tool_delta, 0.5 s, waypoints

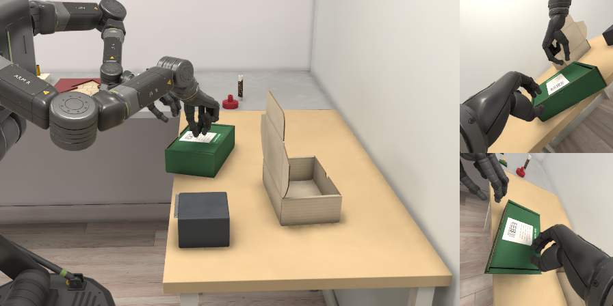R -82 537 1373, 2 100 1, 57 -2 82, 8, tips 15 35 124, 24 59 125, 6 59 125, -10 40 66, -21 39 60. L -179 546 1529, 55 81 -20, -77 58 25, 24, tips 15 -27 124, 24 -67 125, 6 -66 125, -10 -40 66, -22 -39 60. Base. Camera 1455, 0 40 92, 100 -1 0

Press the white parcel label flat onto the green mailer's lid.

R471387454495500512563t500466500i500533500m500533500r500500500l501500500 L560528562518494495499t499500500i500500500m500500500r500500500l500500500 B500500500
